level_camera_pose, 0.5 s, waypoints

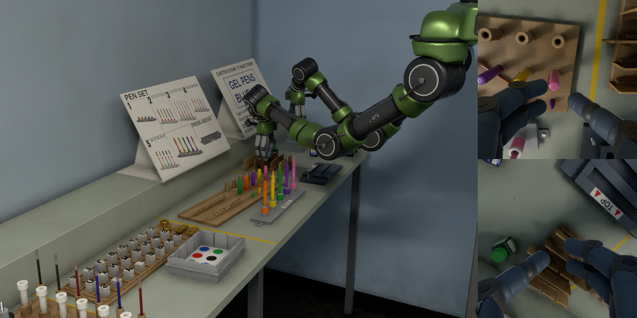R 221 522 2109, 0 100 0, 30 0 -95, 14, tips 0 -16 146, 12 15 147, -12 16 147. L 96 593 1926, 0 100 0, 53 0 85, 20, tips 0 19 145, 12 -18 146, -12 -18 147. Base. Camera 1545, 0 30 95, 100 0 0
R555631777500600500530500405014t500500500i500500500m500500500 L524648731500600500553500585020t500500500i500500500m500500500 B500500500

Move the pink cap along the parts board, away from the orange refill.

R555631777500600500530500405015i500501500 L524658731501600500554500584020
